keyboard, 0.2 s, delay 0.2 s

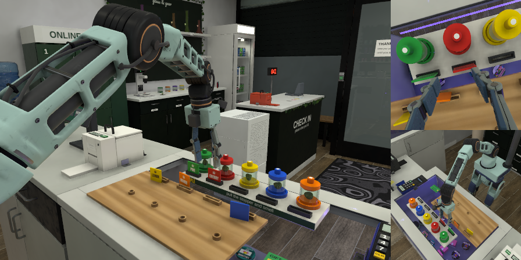R 35 311 823, 10 99 11, 76 0 -65, 65. Base. Camera 420, 0 25 97, 100 1 0

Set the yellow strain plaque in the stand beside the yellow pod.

> a45 f3 w10 i2 q1 l1
